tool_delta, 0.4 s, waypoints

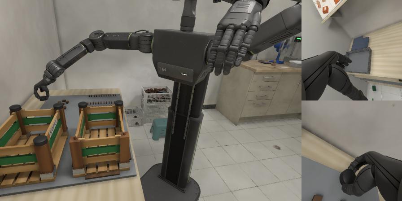R -596 447 913, -1 100 1, -100 -1 6, 33, tips 12 16 104, 20 61 105, 6 62 105, -8 35 47, -18 35 42. L 147 70 347, 0 100 0, 59 0 81, 81, tips 13 10 103, 18 -89 104, 3 -90 105, -11 -90 102, -24 -88 86. Base. Camera 570, 3 42 91, 100 -7 0

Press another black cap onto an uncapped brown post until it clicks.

R631421423500501454485t501514497i499493499m500492498r500500500l500500500 L500500500 B500500500
